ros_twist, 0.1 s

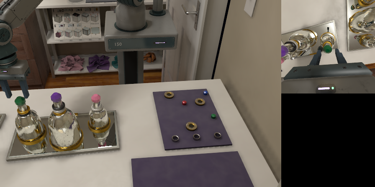R 590 -402 203, 2 0 -100, -9 -100 0, 47. Base. Camera 1304 -46 769, -77 6 -63, 7 100 0

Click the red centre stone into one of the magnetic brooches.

twist: {linear: {x: -0.131, y: -0.113, z: 0.099}, angular: {x: 0.05, y: -0.36, z: 0.46}}
gripper: {position: 0.031}
cmd_vel: {linear: {x: 0.000, y: 0.000}, angular: {z: 0.00}}
